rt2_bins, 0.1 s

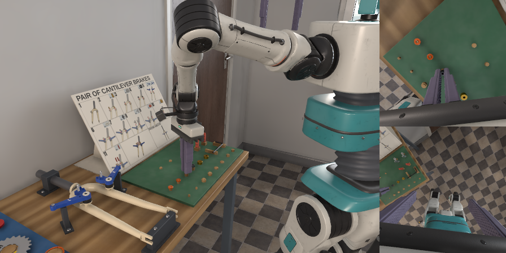R 365 73 470, 0 0 -100, 0 -100 0, 128. L 222 477 38, 0 0 -100, 98 18 0, 8. Base. Camera -550 754 513, 87 -32 -37, -34 -94 1

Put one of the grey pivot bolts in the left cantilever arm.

0 128 128 128 128 128 128 0 128 130 133 128 128 131 255 128 128 128
